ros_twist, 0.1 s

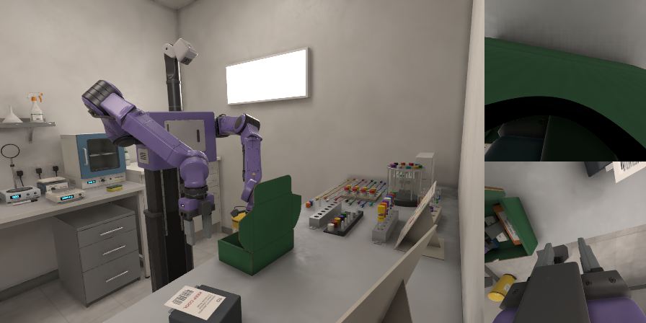R 533 -215 937, 0 0 -100, 7 -100 0, 49. L 560 5 818, 8 1 -100, 7 -100 0, 41. Base. Camera 1171 -607 1262, -74 66 -14, 67 74 -4

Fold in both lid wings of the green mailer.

right_twist: {linear: {x: 0.000, y: 0.000, z: 0.000}, angular: {x: 0.00, y: 0.00, z: 0.00}}
right_gripper: {position: 0.049}
left_twist: {linear: {x: 0.000, y: 0.000, z: 0.000}, angular: {x: 0.00, y: 0.00, z: 0.00}}
left_gripper: {position: 0.048}
cmd_vel: {linear: {x: 0.000, y: 0.000}, angular: {z: 0.00}}
